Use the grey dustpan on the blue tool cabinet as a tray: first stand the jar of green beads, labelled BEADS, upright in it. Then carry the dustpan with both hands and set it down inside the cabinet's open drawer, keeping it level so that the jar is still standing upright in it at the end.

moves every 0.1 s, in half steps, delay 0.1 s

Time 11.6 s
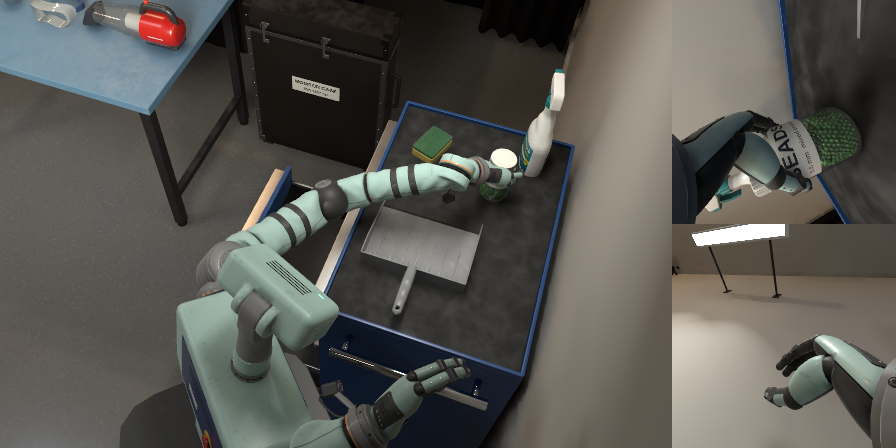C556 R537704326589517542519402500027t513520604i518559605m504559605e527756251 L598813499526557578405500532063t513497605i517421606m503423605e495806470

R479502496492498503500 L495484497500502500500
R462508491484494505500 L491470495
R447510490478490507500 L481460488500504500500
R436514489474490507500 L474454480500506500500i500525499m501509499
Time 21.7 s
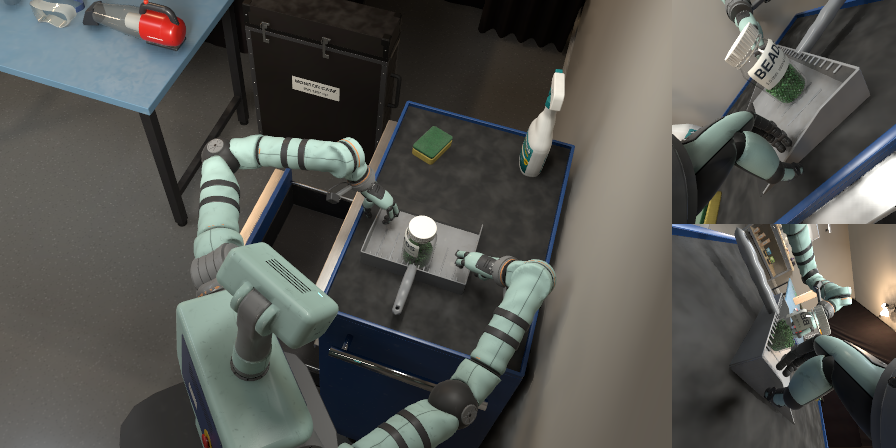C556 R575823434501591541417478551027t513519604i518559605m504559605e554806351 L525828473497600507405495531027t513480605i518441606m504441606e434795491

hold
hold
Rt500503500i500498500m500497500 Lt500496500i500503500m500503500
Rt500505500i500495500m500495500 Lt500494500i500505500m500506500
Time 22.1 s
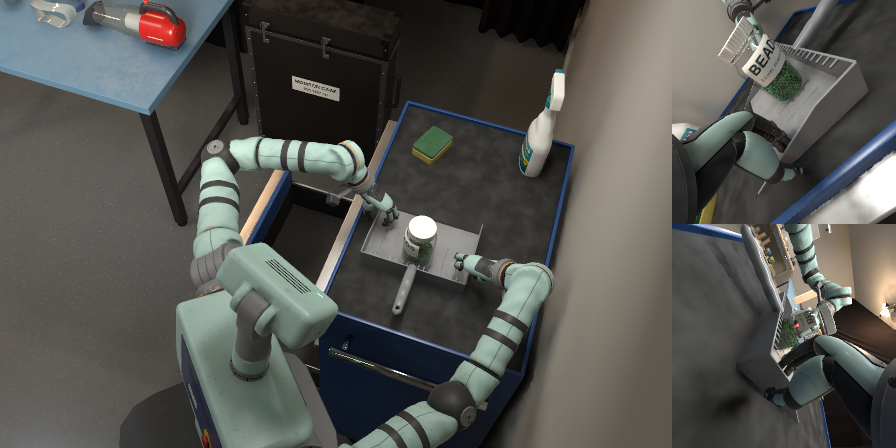C556 R575824434501591541417478551027t513519604i518559605m504559605e554807351 L525829473497600507405495531026t513480605i518441605m504441606e434796491

Rm500495500 Lt500494500i500505500
Rt500504500i500495500m500495500 Lt500494500i500506500m500506500
Rt500503500i500495500m500495500 Lt500494500i500506500m500506500
Rt500503500i500495500m500495500 Lt500494500i500506500m500506500
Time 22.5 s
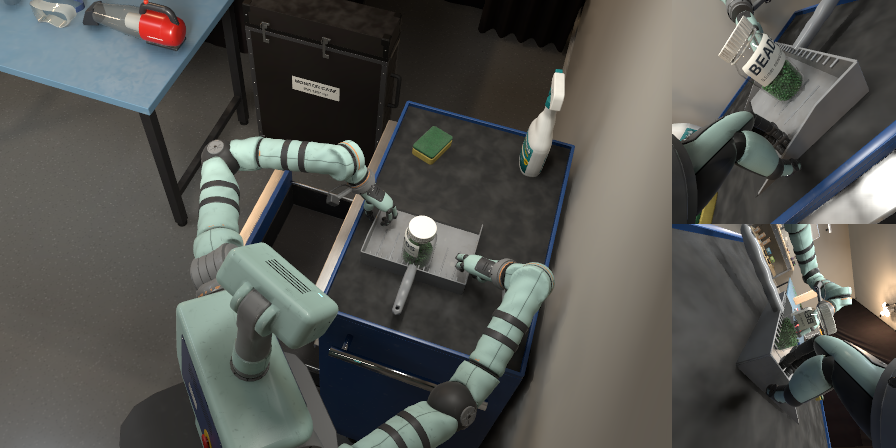C556 R575824434501591541417478551017t513524604i518554605m504554605e554807351 L525829473497600507405496531015t513474605i518446606m504447606e434796491

Rt500504500i500495500m500495500 Lt500494500i500506500m500506500
Rt500504500i500495500m500494500 Lt500494500i500506500m500506500
Rt500504500i500495500m500494500 Lt500499499i500506499m500506499
Rt500504500i500494500m500499499 Lt500492497i500504498m500502498
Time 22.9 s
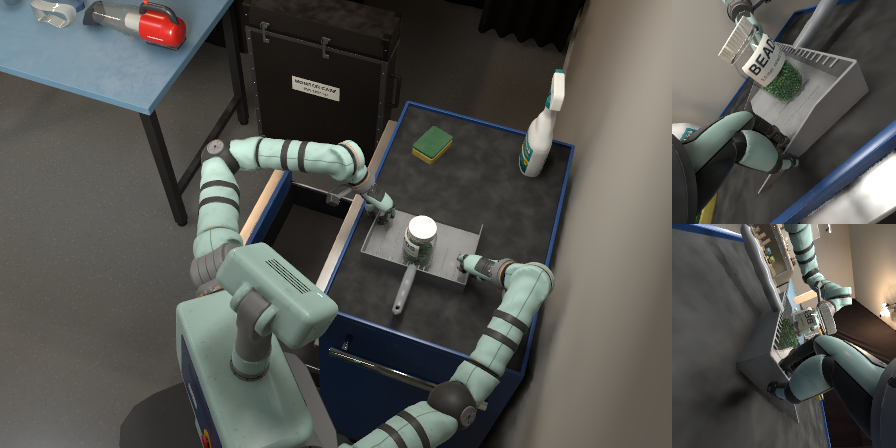C556 R575824434501591541417478551007t513528604i518548605m504548606e554807351 L525829473497600507405495531002t513469605i518453606m504454606e434796491

Rt500504500i500495500 Lt502481492i499509495m500505496
Rt500504500 Lt503471486i499515492m500508495
Rt501509497i499493497m500494498 Lt504470484i499517491m500510495
Rt502520491i499486493m500490496
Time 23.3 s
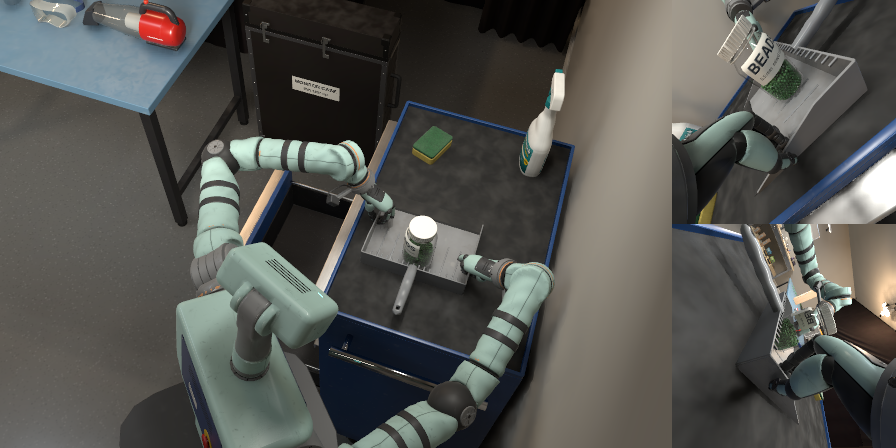C556 R575824434501591541417478551002t513531605i518543606m504548605e554807351 L525830473497600507405495531000t513466604i517456604m504455605e434796491

Rt504528484i498481489m501487494
hold
Rt505528485i500481490m500489495 Lm502510494
hold
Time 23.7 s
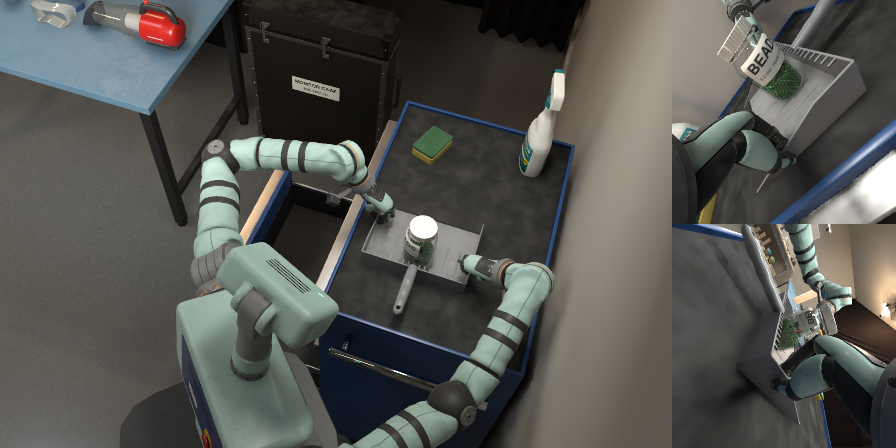C556 R575824435501591541417478551000t512533604i517541605m506545605e554808351 L525830473497600507405495531000t512465604i516456604m502455605e434796491

hold
hold
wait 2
R497494494t508528485i498483491
hold
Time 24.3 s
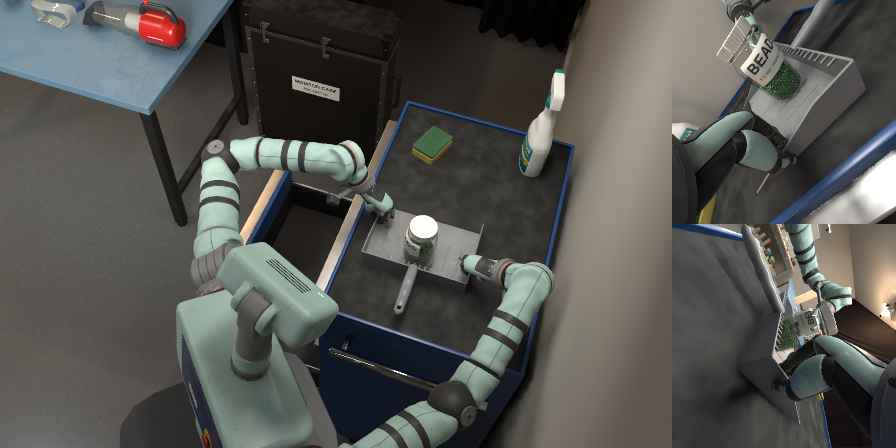C556 R575824434501591541417478551000t510533604i518540605m501545605e554808351 L525830473497600507405495531000t512465604i516456604m504455605e434796491

hold
R497494496
hold
R497488496 L497488496
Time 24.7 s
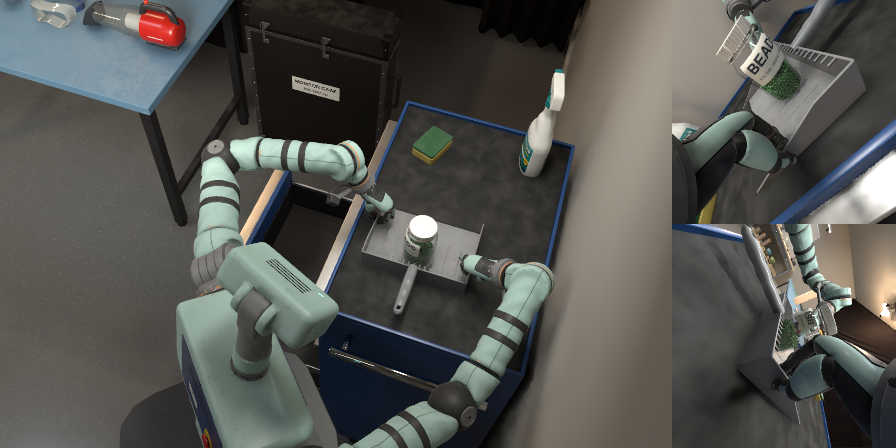C556 R575824434501591541417478551000t510533604i517541605m501545605e554808351 L525830473497600507405495531000t512465604i516456604m504455605e434796491

R496476495 L497476496
R490462497 L493462501500502500500
R482450500502502501500 L486450506
R470448505502504501500 L476448512500504500500
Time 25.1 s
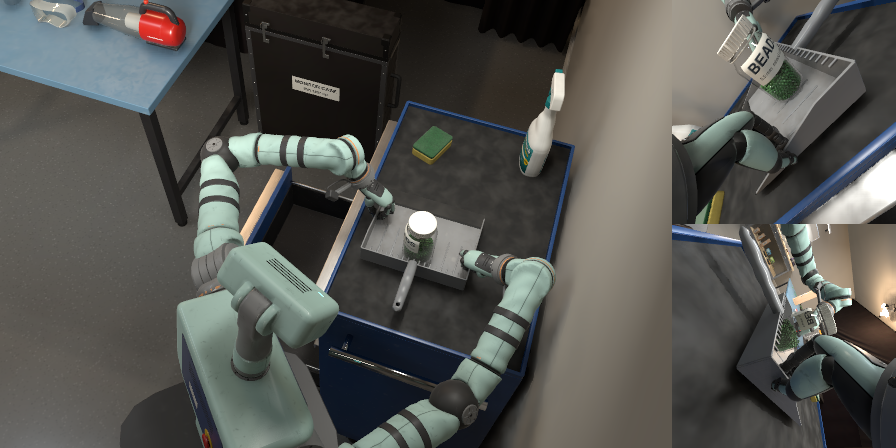C556 R574819435501591541417478551000t510533604i517541605m501545605e554806351 L524824474497600507405495532000t513465604i516456604m504455605e433794491

R460456508500506500500 L467456519500506500500e478478495
R451468513500508500500 L462468525500506500500
R445480514500508500500 L458480528500506500500
R449488512502506501500 L459490526500508500500
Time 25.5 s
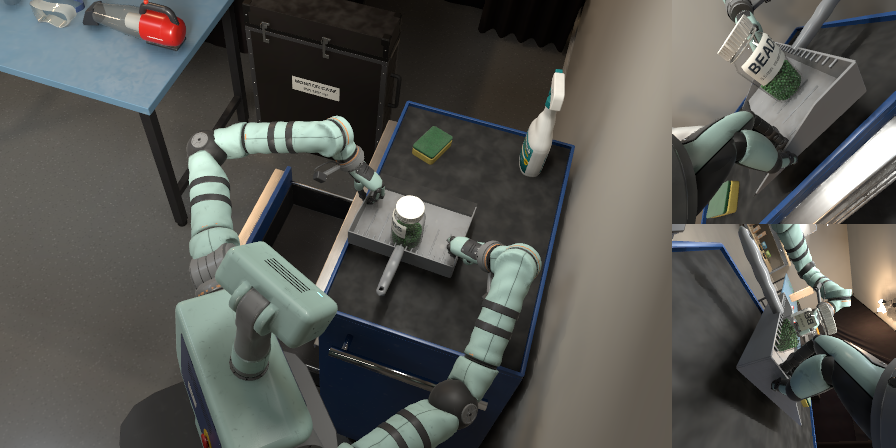C556 R565811438503591541419478555000t510533604i517540605m501545605e554805351 L517816479498600507407496536000t512465604i516456604m504455605e427787489

R456492511502506501500t509529485m503489494 L465494520500506500500
R460498511500506500500e502510501 L467496519501506503500
R459498510500506500500e506502497 L466498518501506503500
R451498513502506501500e505496494 L458500521500506500500
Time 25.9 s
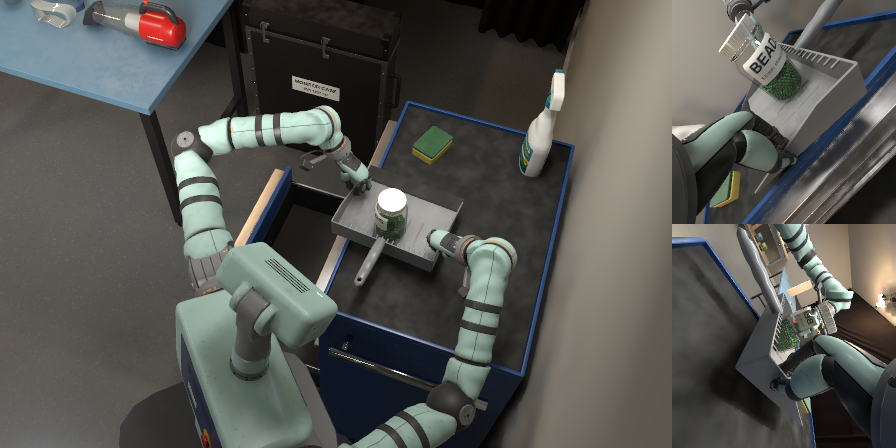C556 R555811441505591540422478559000t512532604i517541605m507544605e554808351 L510816485498600507409495541000t512465604i516456604m504455604e420783487

R438498515502506501500e505488496 L445498523500506500500
R425500517e501490503 L432500526
R420500519501502503500 L425502526501504503500
R417500520t509529484 L417500524501502503500
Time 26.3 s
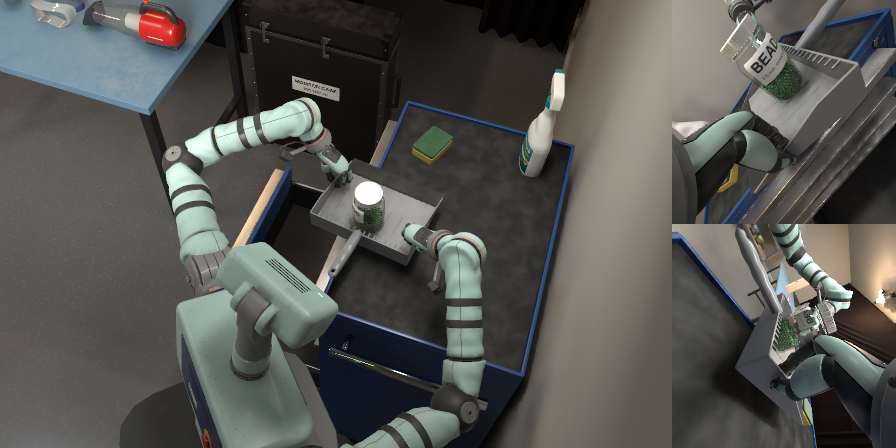C556 R541811446507591541425478562000t512533604i517541605m507544605e555807349 L498817491499600507410496544000t512465604i516456604m504455604e413794486

R417498520 L414500518
R416496517500496500500e485482524 L412500513501496503500
R417498516500494500500e485478524 L409498509501494503500
R421498513502494501500t509529484m497489494 L410500505499494502500
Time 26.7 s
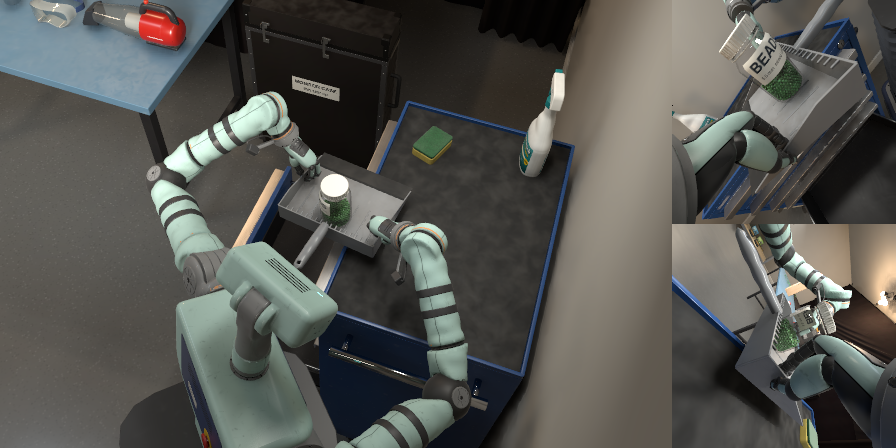C556 R523812451506591540424478561000t512533604i517541605m507544605e552806354 L479817496499600507410496543000t513465604i516456604m504455604e402805480

R423500509502494501500 L410504500499494502500
R420506506500494500500 L411508497501494503500
R420514499500494500500 L412514492500494504500
R420520490t510529484m497488493 L414522487
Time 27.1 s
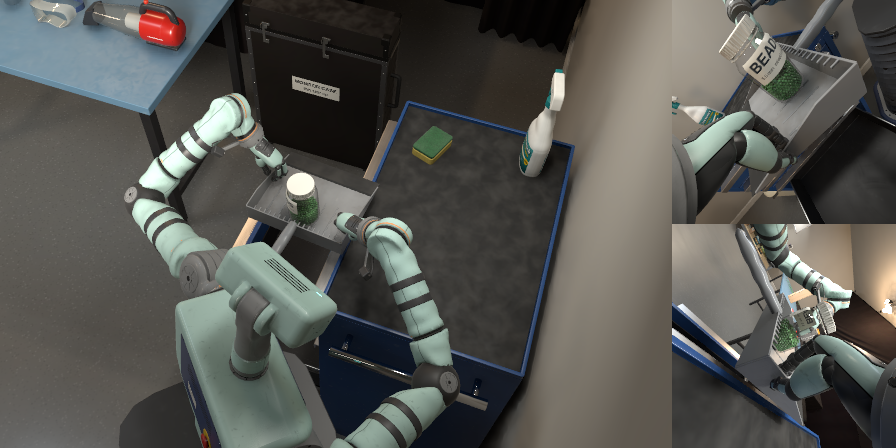C556 R505814454504591541421478558000t512533604i517541605m508544605e547805360 L459819497499600507408497539000t513465604i516456604m504455604e390811471

R421528483 L419528482
R423534478 L423534478499500502500e465536446
R427538471500504500500m501490495 L429540476499502502500
R432544467500506500500m502491496 L439546475499504502500
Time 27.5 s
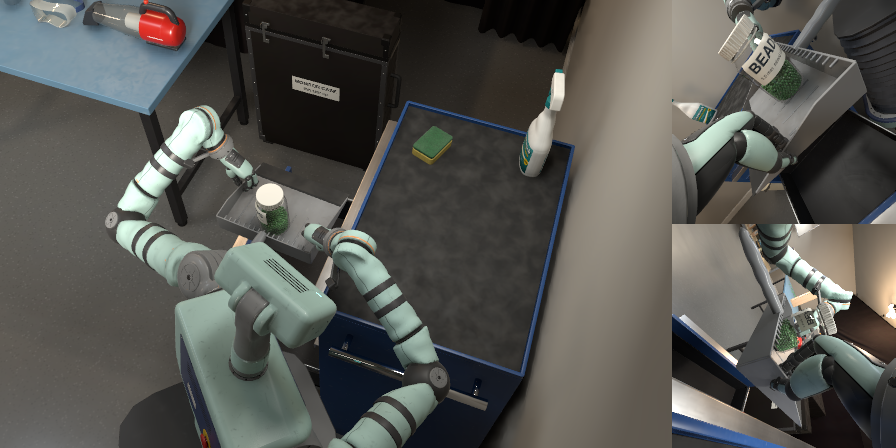C556 R488821450504591541421478557000t512532604i517541605m502545605e544809363 L442827493499600507408496539000t513465604i516456604m504455604e380818459

R440550464502506501500e492526498 L447552472499506502500
R449556460502506501500m501490494e497522494 L457558471499506502500
R456564459500506500500 L467564469499506502500e486530445
R465568459499506502500 L473568470499506502500
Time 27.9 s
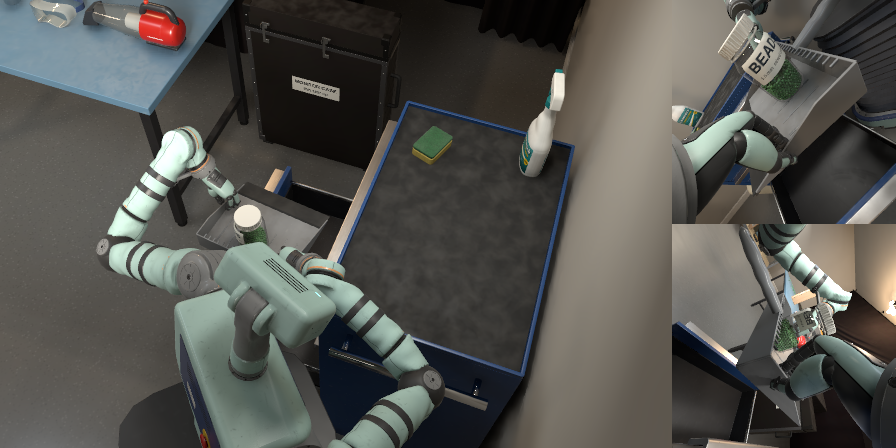C556 R475834443506591541424477561000t513533604i517541605m504545606e542815362 L431840488499600507410496543000t513465604i516456604m504455604e375827446

R471570460499506502500 L480570469500506500500
R480572460498506499500 L486572470502506501500
R485572460498506499500 L493572469499504502500e523556456
R489570465500504500500m500488494 L497568471499504502500
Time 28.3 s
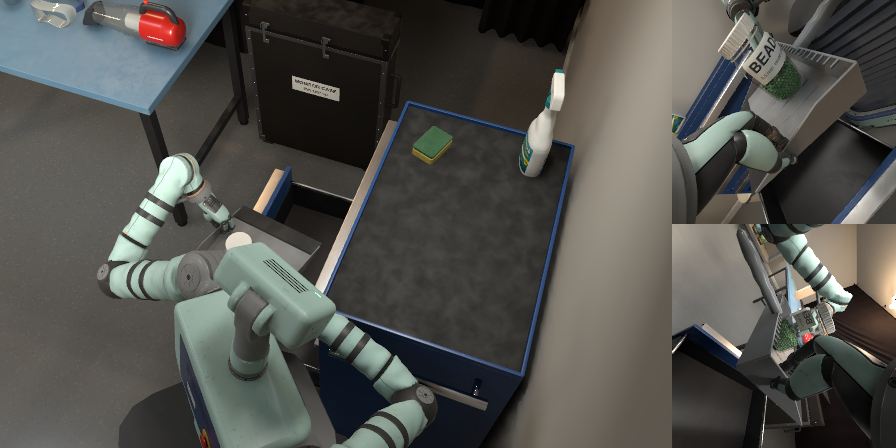C556 R469851435507591540427477564000t513533604i517541605m504546606e540827357 L427857482499600507412496547000t513465604i516456604m504455605e376836434

R494562468500504500500 L500562475500504500500
R495552470500504500500 L502552479500504500500
R497544476500504500500m504490495 L503542481502504501500
R500536482 L503534486
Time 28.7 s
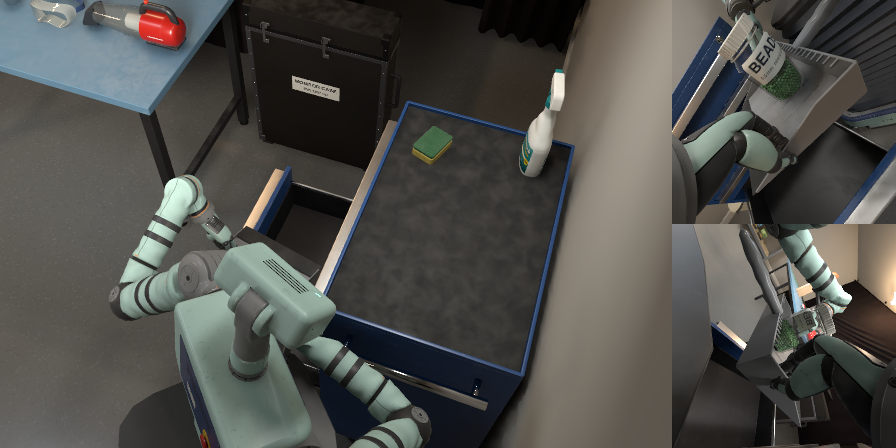C556 R468865428508591540429477566000t512533604i517541605m500546606e537838350 L427871477499600507413496550000t513465604i516456604m504455605e381846426

R501528485500502500500 L504526488500502500500
R499516488m501488493 L502514492
R499504493 L500504496
Rm499487492
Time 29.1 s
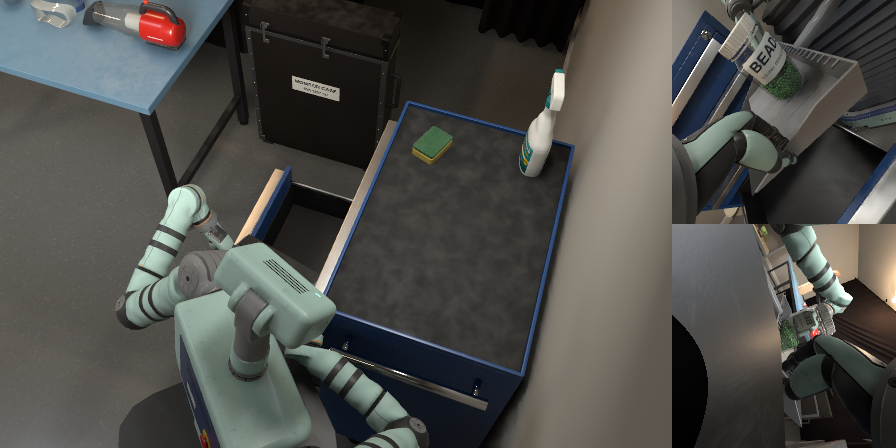C556 R468871426509591540429477567000t513533604i518542605m506545606e536843346 L428877475499600507414496551000t513465604i516456604m504455605e385850422

R499496497
hold
R499494493 L498494495
R499494488 L498494487
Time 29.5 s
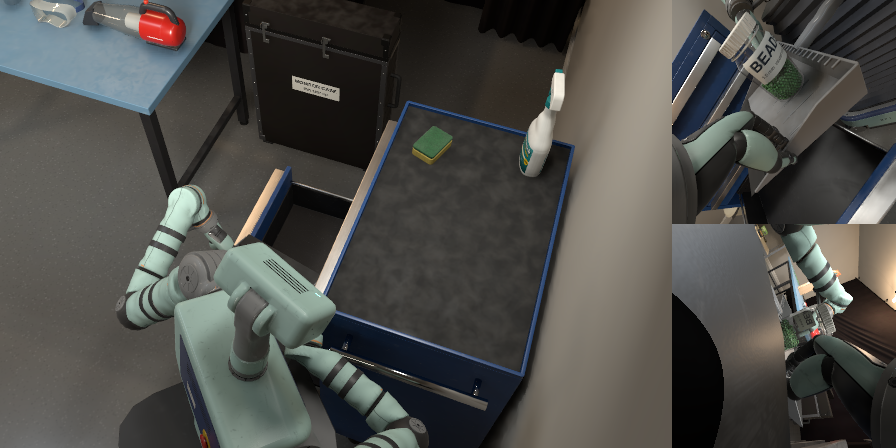C556 R468871426509591540429477567000t513533604i518542605m506545605e536843346 L428877475499600507414496551000t513465604i516456604m504455605e385851422

R501496485 L496494482500498500500
R502496483 L497494480
R500494487500498500500 L498496486500498500500
L499496493
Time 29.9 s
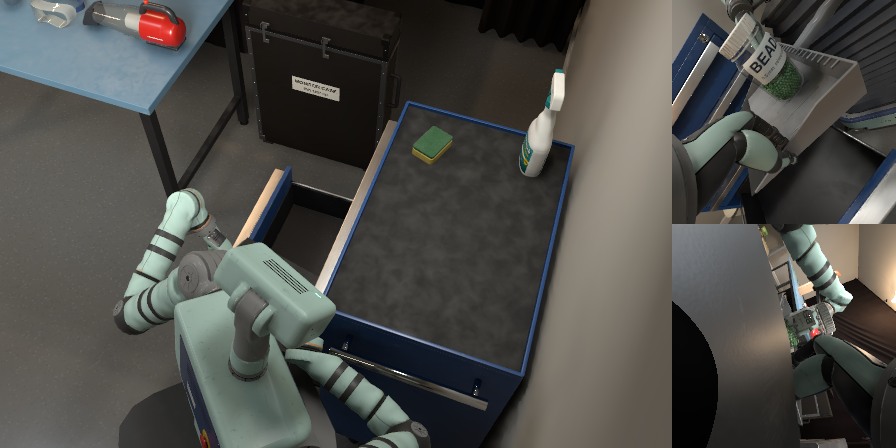C556 R468871423509591540429477567000t513533604i518541605m506545605e537844344 L428877472499600507414496550000t513465604i516456604m504455605e384850419

R499496497
hold
R499496497500502500500
hold
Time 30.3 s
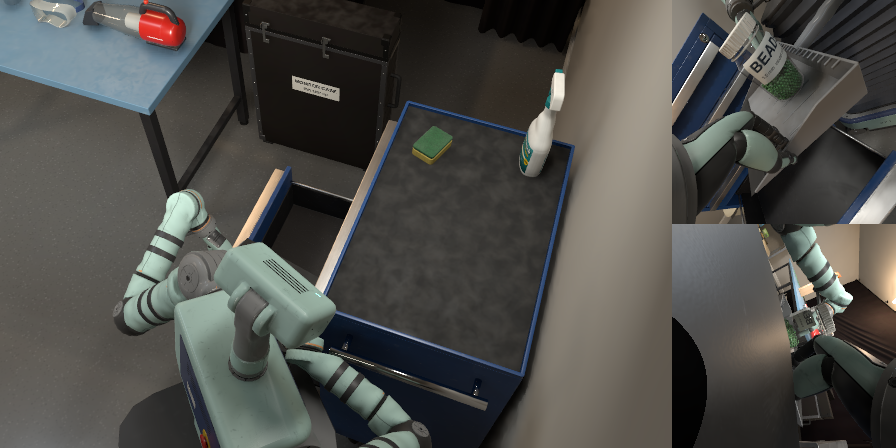C556 R468871423508591540429477566000t513533604i518541605m506545605e538843344 L428877472499600507413496550000t513465604i516456604m504455605e384850418

hold
R499500497t510529483m498486492 L499500497e489492503
R499512497e499524502 L499510497e465474507
R499526497e499548502 L499526497501500503500e452466509
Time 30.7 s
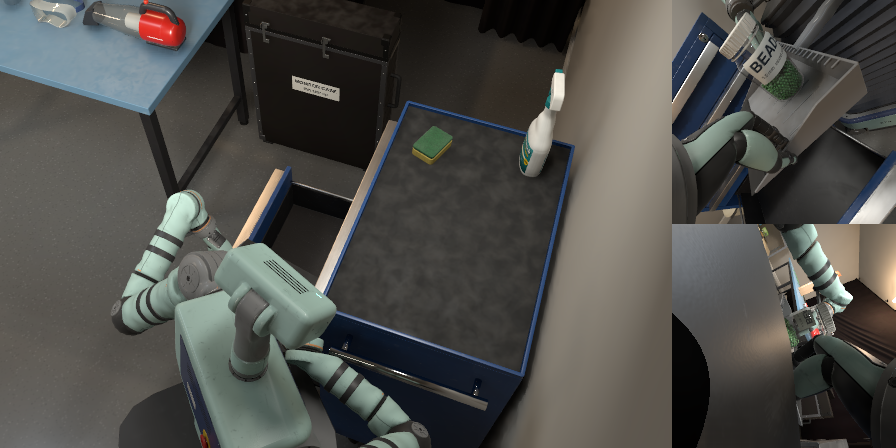C556 R468872423509591540429478567000t513533604i518541605m506545605e537844344 L428878471499600507413496550000t513465604i516456604m504455605e383850418

R499538497m499487493e498564504 L498538499e456470511
R501548498499500502500e497570501 L498546499500500500500e468476510
R501546498e497566501 L499544497e477484509
R499538497t511529484m501489494e499562506 L499538497e487492507
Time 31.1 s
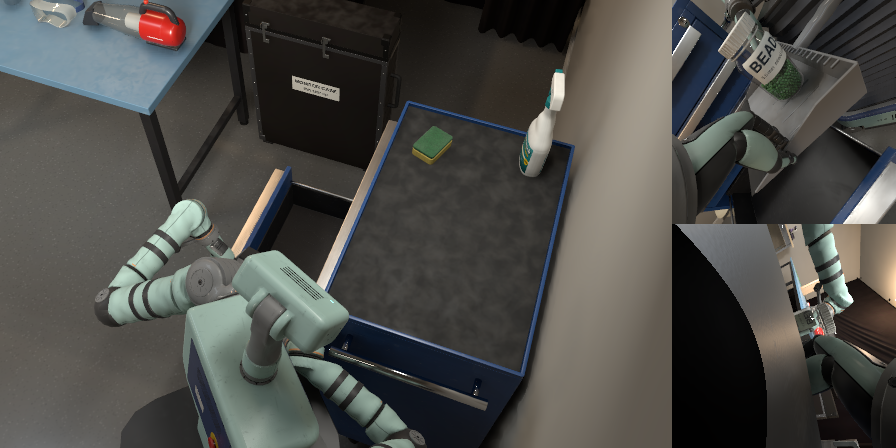C556 R468882423508592539429477567000t513533604i517541605m503545606e537857344 L428888471497600506414495550000t513465604i516456604m504455605e374844420

R497534496e500562509 L497534496e493498505
R499534497e498564508 L499534497e495500506
R499532497e498564508 L499532497e499500506
R499534497m500487493e497564510 L499534497e501500507
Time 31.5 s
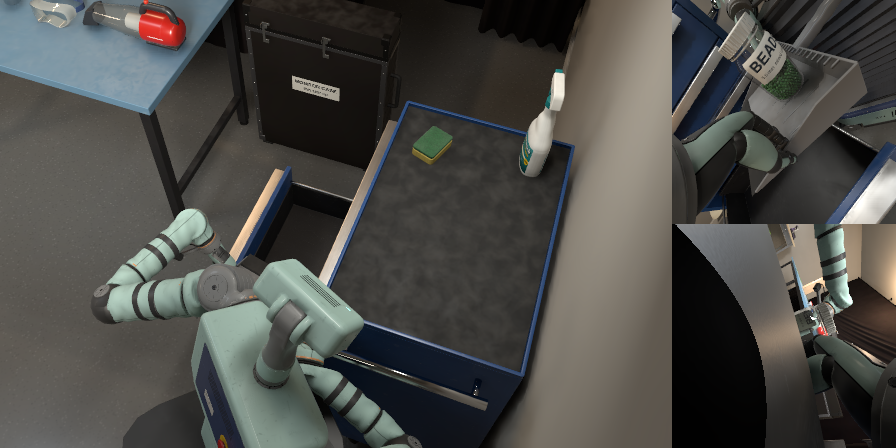C556 R468891423508592539429477567000t513533604i518542605m504545606e537871345 L428897471497600506414495550000t513465604i516456604m504455605e372843422

R499536497e495566509 L498536499e503500508
R499530497e493566510 L498530499e505498507
R499518497501502498500e493564514 L499520497501500498500e504492505
R499506497502502496500e493540510 Le503486504
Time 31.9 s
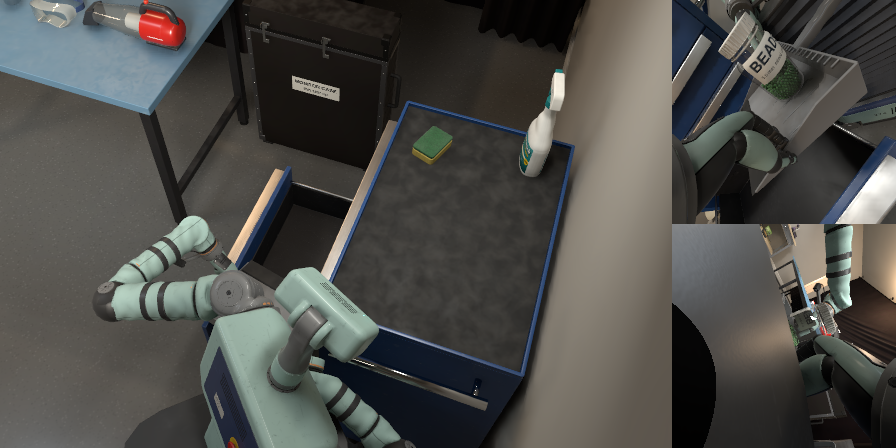C556 R468899423508592539429477567000t513533604i518542605m504545606e536886347 L428905471498600506414495550000t513465604i516456604m504455605e373842423

R499496497e495514502 L498496499501500498500
hold
hold
hold
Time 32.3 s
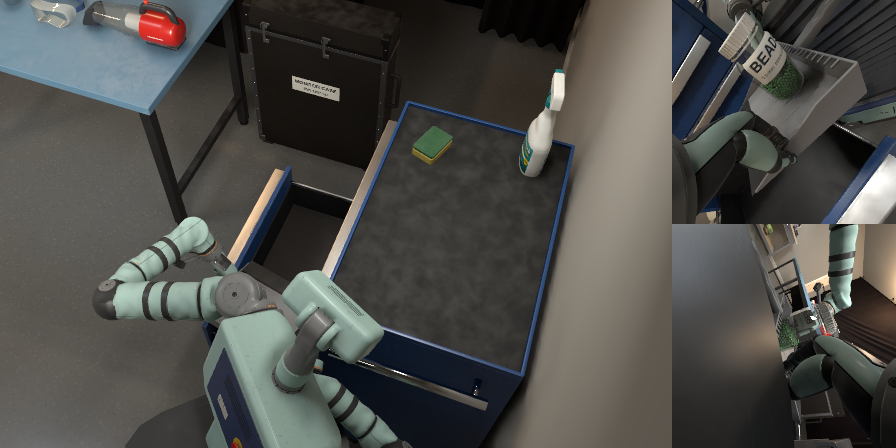C556 R468900423509591540429478567000t513533604i518542605m504545606e535891349 L427905471499600507414496550000t513465604i516456604m504455605e373841423

R506498505 L503498506
R509498514 L507498513500498500500
R510500523 L510500523
R509500530e516480522 L514500534502502501500
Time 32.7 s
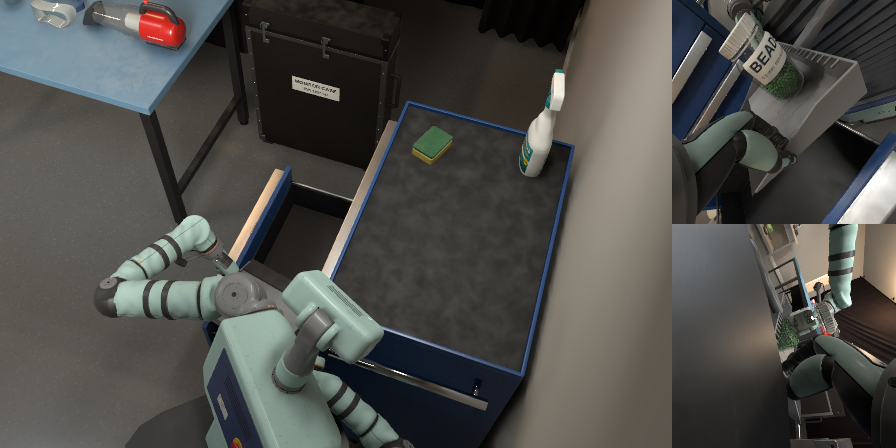C556 R469900425509591540429478567000t513533604i518542605m504545606e535890349 L429906474499600507413496550000t513465604i516456604m504455605e373841425

R506498532502504501500e518470530 L515498540502506501500
R504498531502508501500e513468532 L516496542500508500500
R499496529500510500500e506470532 L516496542500508500500
R496496529500512500500e500472534 L515496544503510499500
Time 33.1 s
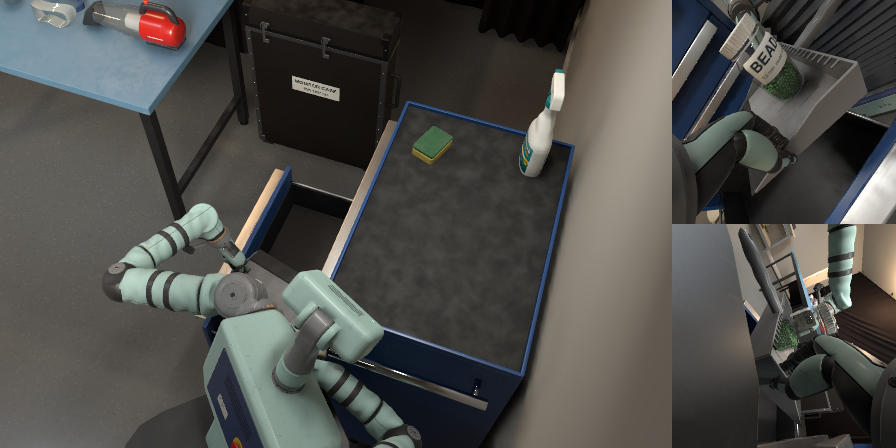C556 R471901433511591540432478570000t514533604i518542605m504545606e538884355 L433906483499600506416496554000t513465604i516456604m504455605e375843436

R492496528502514501500e496474534 L515496544503512499500
R489496526500514500500e490476533 L514496543502514501500
R489500526500514500500e486476531 L514500541502514501500
R490506524502514501500e487478529 L515506540500512500500t503472485m500510495
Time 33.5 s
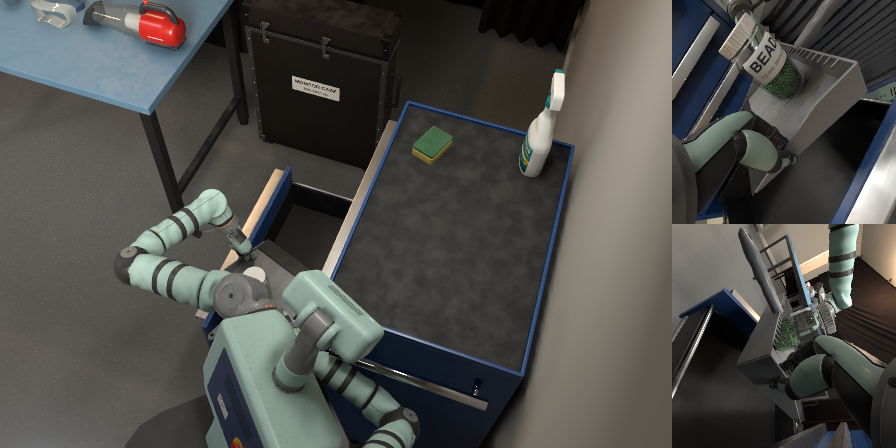C556 R469901440515591538439478576000t514533604i518542605m504545606e537878363 L436906494500600507422496562000t513465604i516456604m504455605e380844447

R492512520502512501500e490480524 L514514534500512500500
R494520515500510500500e492482520 L511520526502510501500
R497522510e494492511 L508522515
R499522502500504500500e496504500 L505520507502502501500m501509496
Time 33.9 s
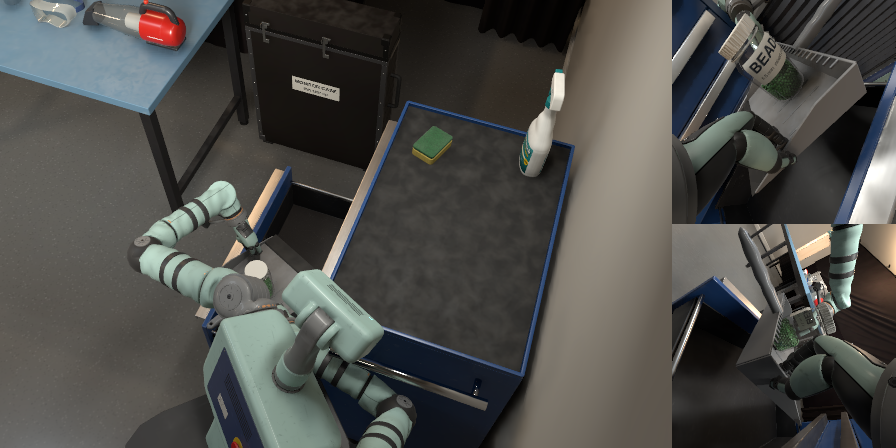C556 R468905445518591537445478581000t514533604i518542605m504545606e535874368 L439911501500600507427496568000t512465604i516456604m503455605e385847457

R501516498i498483491m500487492 L504516500
R502512496 L501510498
R502506496 L499504497
Rm501488493
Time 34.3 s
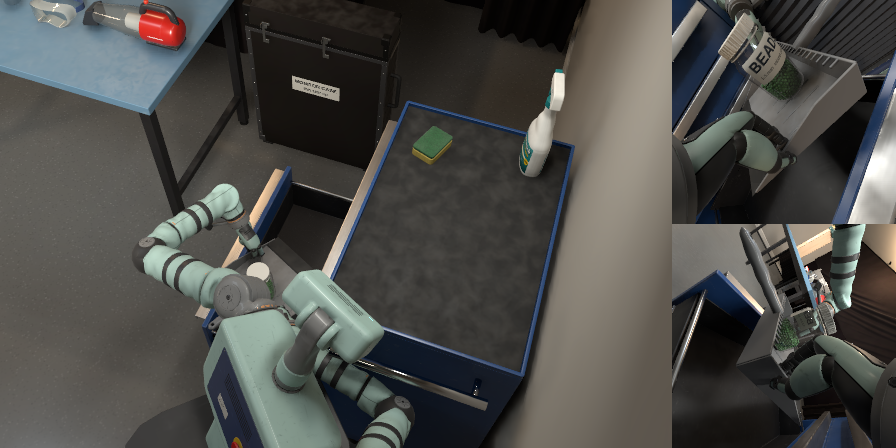C556 R468910445518591536446478582000t513533604i518541605m502546606e534875368 L440915502500600507427495569000t512465604i516456605m502454605e387850458

R499496497
Rm503490495
R499496497 L498498499
R499508497e502516501 L498508499e504504505
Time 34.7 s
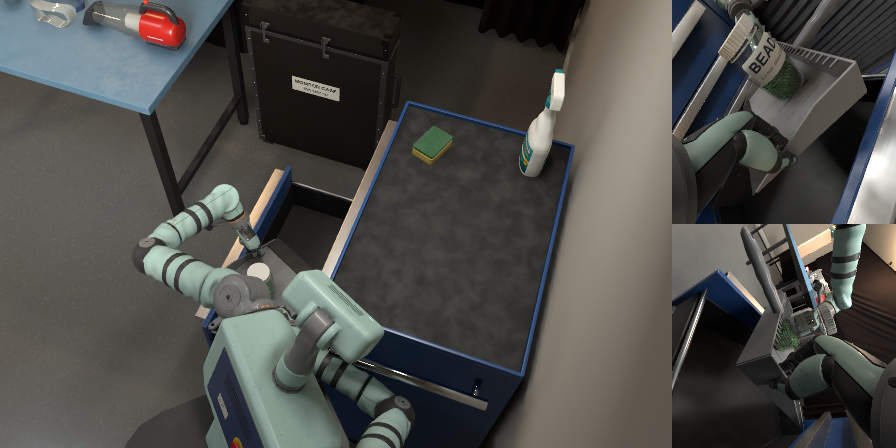C556 R468910445518591536446478581000t514533604i518542605m502546606e534875368 L440915502500600507427495569000t512465604i516456605m502454605e387850458

R499526497501500503500t509528484m501486492e504542505 L497526496499500502500e506518505
R499540497e507562508 L499538497e510534503
R501542498e504568509 L501540498e511540501
R501534498m502488493e503564511 L501534498e510536498
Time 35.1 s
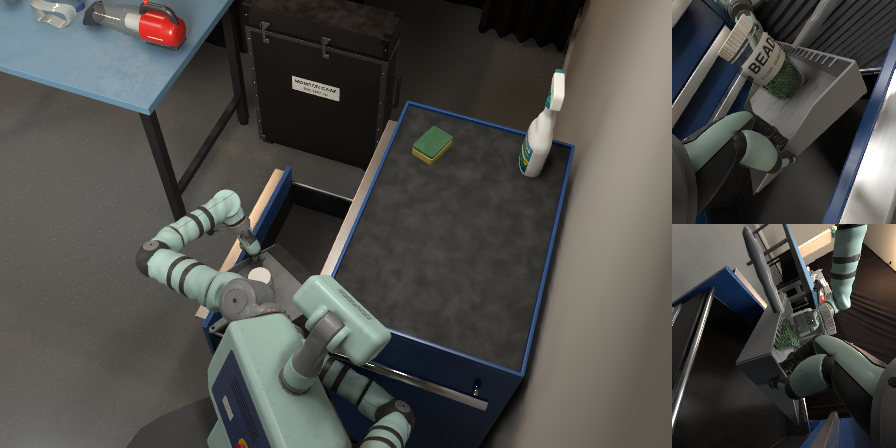C556 R468918445516592536446477581000t514534604i518542605m501546606e535883369 L440923501499600506427495569000t512465604i516456604m502454605e388854459

R499518497501502498500e502554513 L499520497e508528497
Re500528509 L499504497502500496500
R499494497501502498500t509528484m503489494 L498494499
hold
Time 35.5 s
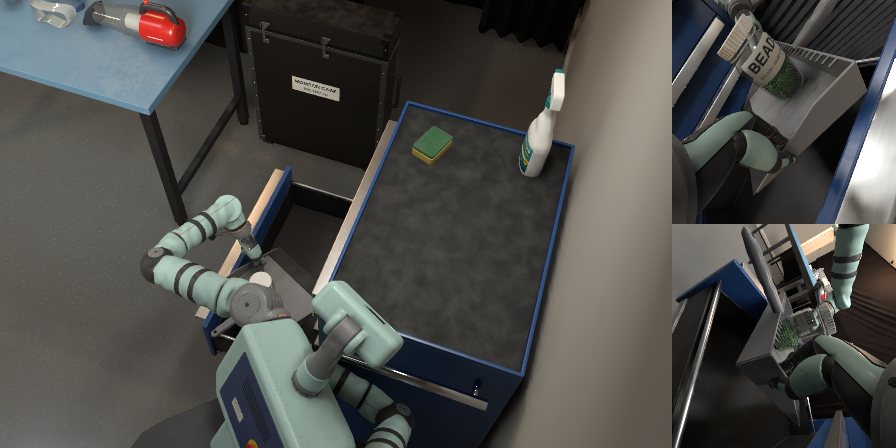C556 R468922445517591537446478581000t514533604i518542605m500546606e536894371 L440927502501600507427496569000t512465604i516456605m502454605e389860457

hold
hold
R505500498 L509500500t504473485m502510494
R508502497500504500500t508527485m504488494 L517502502500504500500
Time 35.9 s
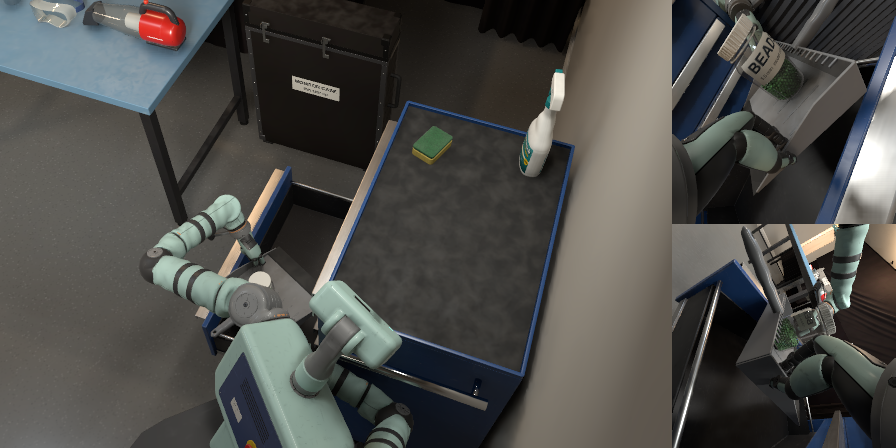C556 R468922445518591537446478581000t514533604i518542605m500547606e535894371 L440927502501600507427496569000t512465604i516456605m503454605e389860457

R511506497500508500500 L523504503500508500500
R513510498502510501500m503487493 L530508507502508501500i500517491m500512494
R513514500502512501500t507527485m501486492 L536514510502510501500
R515518501500512500500 L536518510500512500500m498513492
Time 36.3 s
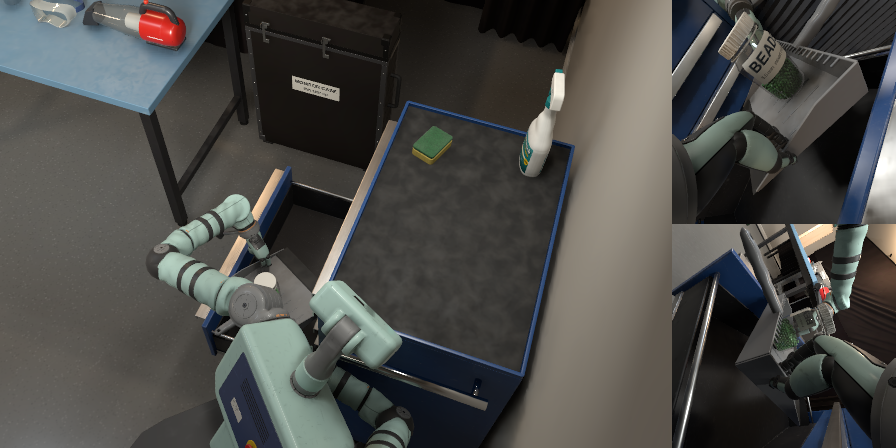C556 R471924445520591536451477584000t514533604i518542605m502546606e536895369 L446930503501600507431495572000t512465604i517456604m507455605e392862461

R511522506501512498500 L532520512500512500500i499516492m497515491
R505526507500512500500m500485492 L529524518500510500500m497514492
R500528509500512500500 L524528519500510500500t504472485m499511494
R498532508500512500500 L520530517502510501500m500509495
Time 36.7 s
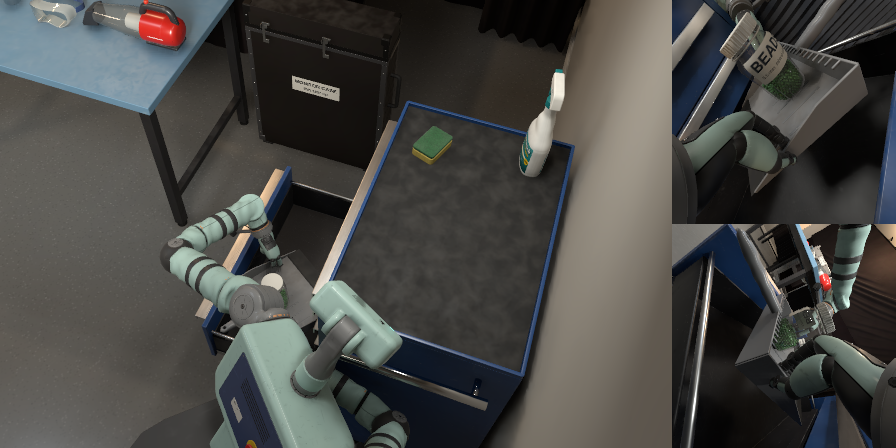C556 R473930447523591534459478588000t514534604i518542605m504546606e533898368 L454936507502600506438496578000t512465604i518456604m504455604e399867469

R501532507500510500500 L520532513502508501500
R504532505502508501500 L521532511503508499500m503507497
R507532504502508501500e480522483 L522532509503508499500
R508532502500508500500e480522483 L524530506500508500500m502509496
